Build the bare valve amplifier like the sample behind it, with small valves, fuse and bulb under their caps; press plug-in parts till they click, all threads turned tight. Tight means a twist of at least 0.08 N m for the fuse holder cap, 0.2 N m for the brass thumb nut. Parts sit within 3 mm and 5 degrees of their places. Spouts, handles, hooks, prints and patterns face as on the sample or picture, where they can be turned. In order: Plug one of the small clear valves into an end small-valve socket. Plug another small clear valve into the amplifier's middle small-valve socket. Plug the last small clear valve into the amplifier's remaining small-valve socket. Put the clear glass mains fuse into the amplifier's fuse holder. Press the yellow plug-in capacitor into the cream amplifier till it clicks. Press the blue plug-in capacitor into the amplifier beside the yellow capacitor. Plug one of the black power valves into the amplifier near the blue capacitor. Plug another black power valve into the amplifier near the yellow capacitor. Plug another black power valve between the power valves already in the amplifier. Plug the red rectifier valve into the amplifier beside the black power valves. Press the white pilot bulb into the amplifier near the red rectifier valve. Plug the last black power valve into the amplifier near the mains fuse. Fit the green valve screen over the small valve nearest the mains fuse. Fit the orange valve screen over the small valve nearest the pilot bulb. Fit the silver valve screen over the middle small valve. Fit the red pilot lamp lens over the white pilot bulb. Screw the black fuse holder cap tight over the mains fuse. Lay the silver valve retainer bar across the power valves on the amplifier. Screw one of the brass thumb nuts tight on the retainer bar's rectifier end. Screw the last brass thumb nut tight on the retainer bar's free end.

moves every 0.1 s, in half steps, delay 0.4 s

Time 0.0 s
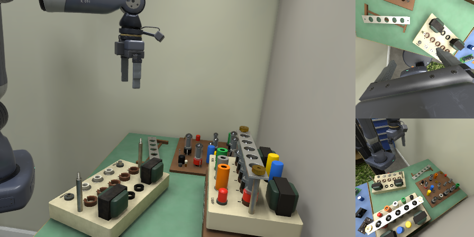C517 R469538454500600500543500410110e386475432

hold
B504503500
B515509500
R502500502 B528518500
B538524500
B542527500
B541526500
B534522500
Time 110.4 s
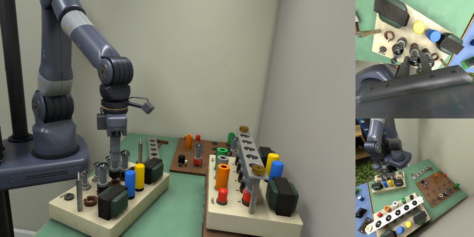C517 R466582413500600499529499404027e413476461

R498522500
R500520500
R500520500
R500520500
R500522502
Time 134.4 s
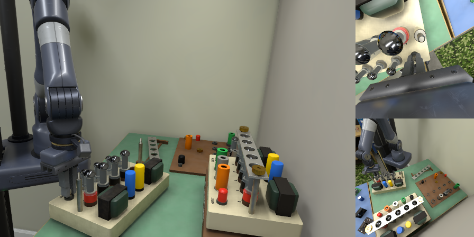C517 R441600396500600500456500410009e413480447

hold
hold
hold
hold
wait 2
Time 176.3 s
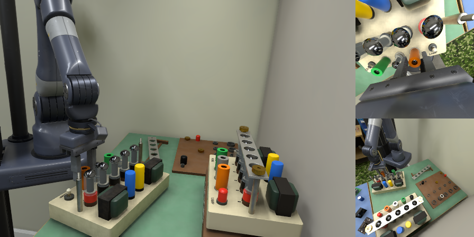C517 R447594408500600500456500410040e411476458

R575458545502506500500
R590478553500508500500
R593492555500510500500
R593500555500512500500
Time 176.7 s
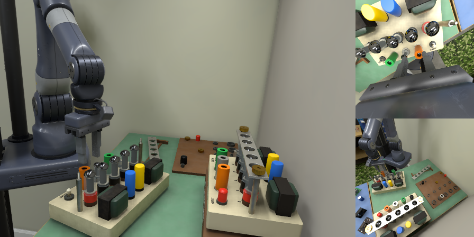C517 R451581411500600500456500410040e406475465

R595506555500514498500
R593508555502514498500
R593506555502514498500
R594506553500514498500
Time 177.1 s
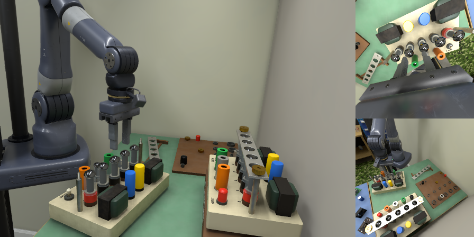C517 R470576422499600500450500413040e410475466

R593508555500514500500
R593508555500514500500
R594506553500514498500
R594506553500514498500
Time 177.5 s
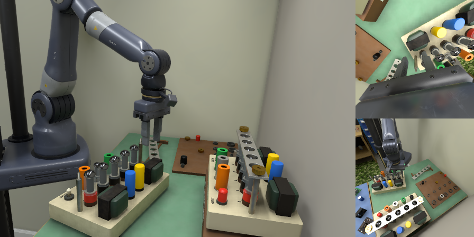C517 R491577435500600500441500419040e421477465

R593506555502514498500
R593506555502514498500
R593504555500514498500
R591506555500512500500
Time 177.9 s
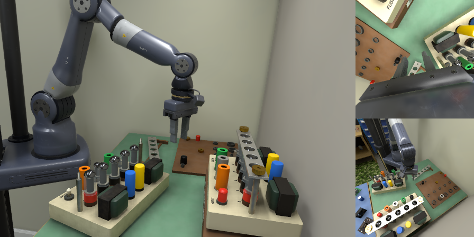C517 R512579447499600500433499426040e435482466

R593506555500512500500
R594508553500514498500
R593512555500514498500
R590520553500510498500
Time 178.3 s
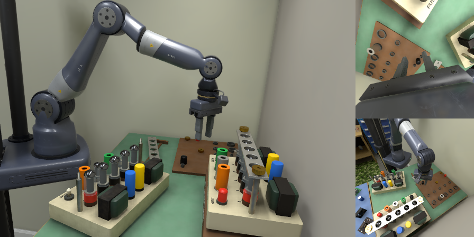C517 R532580460500600500425500434040e451491469

R590532551500508498500
R573540542
R547550529500502498500
R522538513
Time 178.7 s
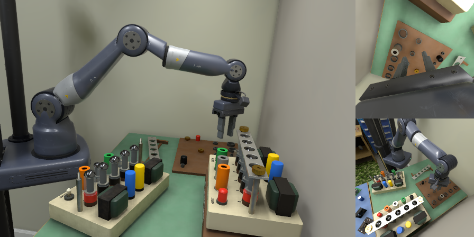C517 R553583472499600500419499441040e467506473

R508518503
hold
hold
hold
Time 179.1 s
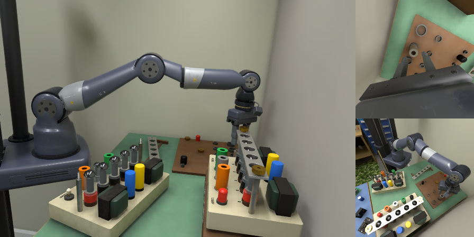C517 R566593480499600500417499444040e481527478

hold
R498496500
hold
R496496497
hold
R498498500
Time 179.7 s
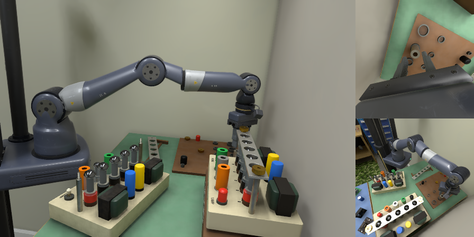C517 R566594480500600500417500444040e482529478

hold
R498508502
R495524503
R495536503
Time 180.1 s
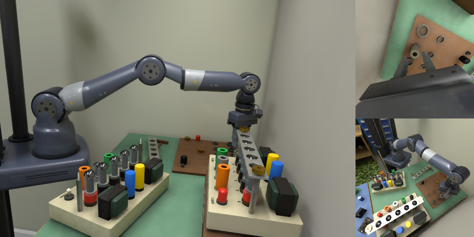C517 R566594480500600500417500444040e481528478

R496542501
R498540500
R498532500
R498520500
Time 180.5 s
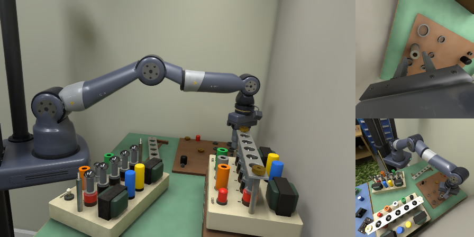C517 R566596480500600500417500444040e481529478

R498508500
hold
hold
R498498500500500500460
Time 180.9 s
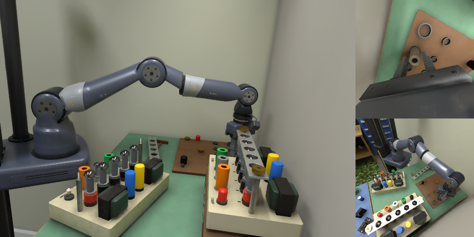C517 R566605480500600500417500444040e482530478

hold
hold
hold
hold
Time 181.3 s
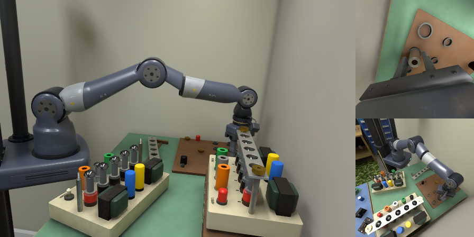C517 R566606480500600500417500444040e482531478

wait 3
R498498500500502500500
R498496500500512500500
R500492500500522500500
R500486500500530500500
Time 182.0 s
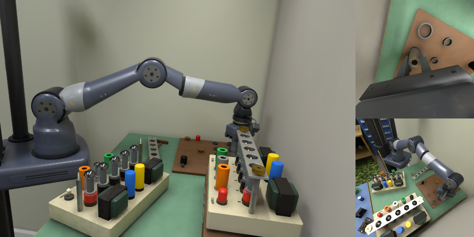C517 R566606480500600500417500444027e482531478

R498480500500534500500
R496476499502528500500
R496474499502522500500
R498476500502514502500
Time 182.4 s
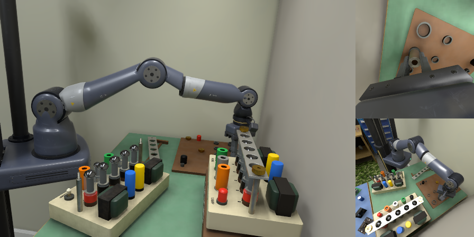C517 R566606480500600500412500453027e482531478

R498486502502506502500
hold
hold
R498500500502498500500
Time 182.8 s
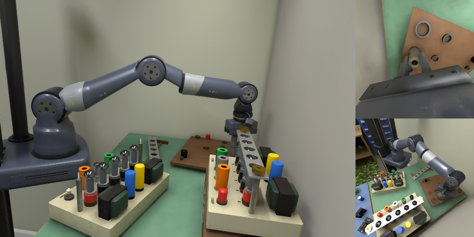C517 R566602480501600499404500471027e482529478

R496504499502494500500
R494508497500490500500
R496508497500488500500
R496506497500484502500
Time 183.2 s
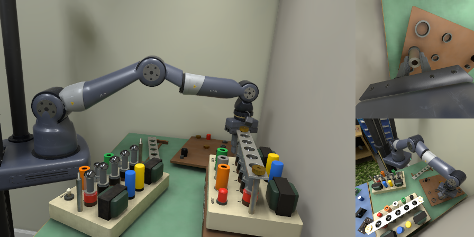C517 R566601480500600500404500472027e482530478

R497504495498482502500
R497504495496484499500
R495504495498484500500
R496502497498486500500
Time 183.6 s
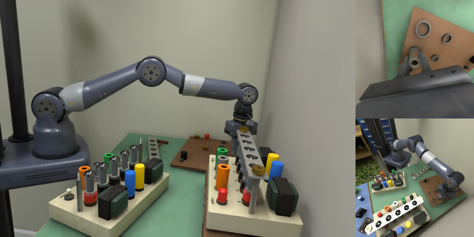C517 R566603480500600502406501466027e482529478

R498500498498488500500
R498500500498490500500
R498500500
R498500500
